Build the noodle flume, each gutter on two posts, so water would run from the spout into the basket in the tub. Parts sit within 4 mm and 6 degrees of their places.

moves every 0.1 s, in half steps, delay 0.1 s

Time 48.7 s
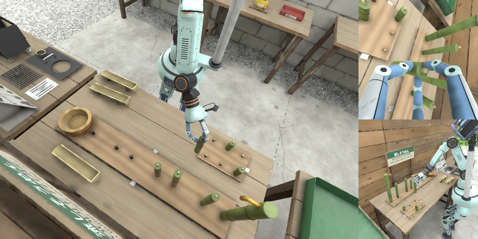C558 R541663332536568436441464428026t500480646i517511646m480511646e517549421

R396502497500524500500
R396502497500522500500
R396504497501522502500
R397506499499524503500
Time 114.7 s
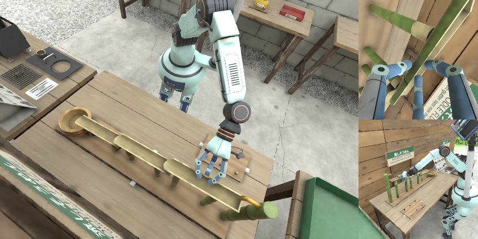C558 R542648289467560427462421452030t500477646i520511646m480512646e536565403

R501460567501502502500t500482500i516509500m484509500
R468472575504506502500t500482500i516510500m484509500
R440482571507510503500t500488500m488507500
R421486563507512503500i505503500
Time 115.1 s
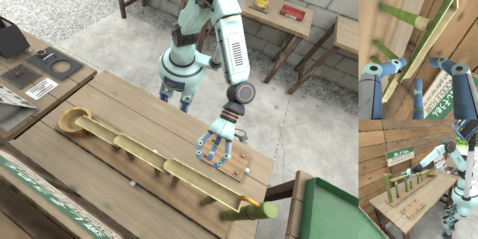C558 R543640301466560427462421452052t500465646i529517647m471517646e534555415

R416490558507512503500
R415490556507512503500
R416488558505514504500
R416488558504514502500
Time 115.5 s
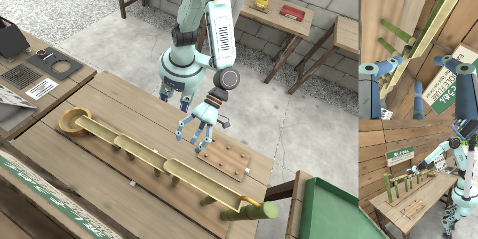C558 R524637316458562434460422452069t500457646i537521647m463521646e527548425

R417488557504516502500
R416488558504516502500
R416490558502516503500
R416490555502518503500
